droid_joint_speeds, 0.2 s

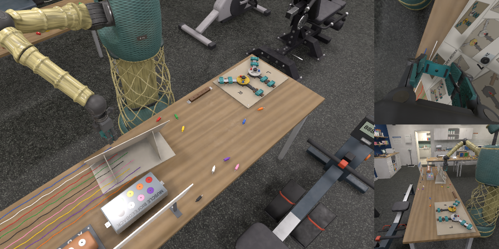R joints 131 49 28 111 -73 -56 -72, 684 -359 172, 0 0 -100, 91 41 0, 55. Torso joints 687. Base. Camera 1521 -316 1232, -55 26 -79, 41 91 0

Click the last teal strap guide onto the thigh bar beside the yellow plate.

[-0.03, -0.32, 0.21, 0.25, -0.01, 0.05, 0.20, 0.59, 0.003, 0.000, 0.000, 0.00]
